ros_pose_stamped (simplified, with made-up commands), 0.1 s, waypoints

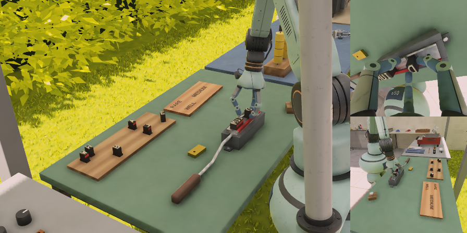R 290 -265 76, 0 25 -97, -87 -48 -12, 38, tips 0 -27 146, 24 14 146, -23 13 146. Base. Camera -230 879 745, 52 -71 -48, -82 -56 -5
pose: {position: {x: 0.2897, y: -0.2653, z: 0.0762}, orientation: {x: -0.858, y: 0.499, z: 0.064, w: 0.107}}
gripper: {position: 0.0385}
thumb: {thumb_x: 0.0000, thumb_y: -0.0274, thumb_z: 0.1464}
index: {index_x: 0.0242, index_y: 0.0139, index_z: 0.1462}
middle: {middle_x: -0.0228, middle_y: 0.0134, middle_z: 0.1464}
base: {forward: 0.0000, left: 0.0000, turn_left: 0.000}

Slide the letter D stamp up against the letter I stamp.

pose: {position: {x: 0.2909, y: -0.2159, z: 0.0759}, orientation: {x: -0.861, y: 0.493, z: 0.061, w: 0.106}}
gripper: {position: 0.0390}
thumb: {thumb_x: 0.0000, thumb_y: -0.0279, thumb_z: 0.1461}
index: {index_x: 0.0247, index_y: 0.0136, index_z: 0.1459}
middle: {middle_x: -0.0226, middle_y: 0.0132, middle_z: 0.1458}
base: {forward: 0.0004, left: 0.0005, turn_left: -0.001}
